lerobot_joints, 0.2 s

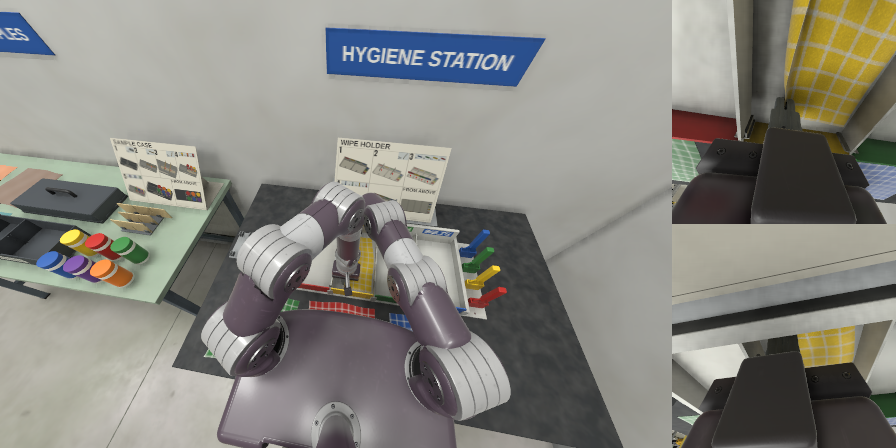R joints -25 90 -12 59 -1 43 25, 542 32 21, 0 -1 -100, 1 -100 1, 3. L joints -30 45 40 91 -6 4 36, 343 28 22, 0 1 -100, 0 -100 -1, 2. Torso joints 826. Base. Camera 15 12 866, 57 9 -82, 16 -99 0
{"right_j1.pos": -24.8, "right_j2.pos": 89.9, "right_j3.pos": -11.7, "right_j4.pos": 59.3, "right_j5.pos": -0.5, "right_j6.pos": 42.6, "right_j7.pos": 24.7, "right_grip.pos": 3, "left_j1.pos": -30.1, "left_j2.pos": 45.0, "left_j3.pos": 40.1, "left_j4.pos": 91.4, "left_j5.pos": -5.6, "left_j6.pos": 3.7, "left_j7.pos": 35.8, "left_grip.pos": 3, "t1.pos": 826.1, "forward.pos": 0.0, "left.pos": 0.0, "turn_left.pos": 0.0}

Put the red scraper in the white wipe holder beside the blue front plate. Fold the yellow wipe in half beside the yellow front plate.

{"right_j1.pos": -24.8, "right_j2.pos": 90.0, "right_j3.pos": -11.8, "right_j4.pos": 59.2, "right_j5.pos": -0.5, "right_j6.pos": 42.8, "right_j7.pos": 24.7, "right_grip.pos": 15, "left_j1.pos": -29.9, "left_j2.pos": 45.3, "left_j3.pos": 39.8, "left_j4.pos": 91.6, "left_j5.pos": -5.0, "left_j6.pos": 3.5, "left_j7.pos": 34.9, "left_grip.pos": 15, "t1.pos": 826.1, "forward.pos": 0.0, "left.pos": 0.0, "turn_left.pos": 0.0}
